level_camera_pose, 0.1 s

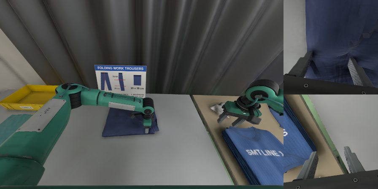R 433 433 265, 0 100 0, -95 0 33, 55. L 31 605 346, 0 100 0, -1 0 100, 76. Base. Head 0 42. Camera 631, 0 67 74, 100 0 0
R608608316500600500405500533055 L508651336500600500499500600076 B500500500 E500500

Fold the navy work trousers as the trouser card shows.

L508651336500600500499500600080
